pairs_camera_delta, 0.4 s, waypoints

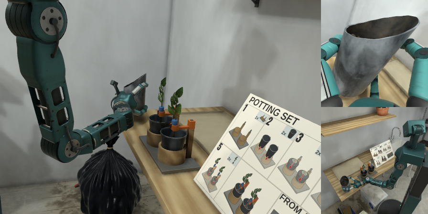R -90 -49 1284, 44 -32 84, 90 20 -39, 107, tips 0 -73 151, 49 28 153, -49 28 153. Base. Camera 1367, 7 -94 -32

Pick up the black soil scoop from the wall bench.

position x=+3 y=-45 z=-16 rotation rx=+0.3 ry=+0.0 rz=+0.1 grip=-15 thumb thumb_x=+0 thumb_y=+15 thumb_z=+2 index index_x=-1 index_y=+0 index_z=+0 middle middle_x=+1 middle_y=+0 middle_z=+0 | base forward=+0 left=+0 turn_left=+0.0
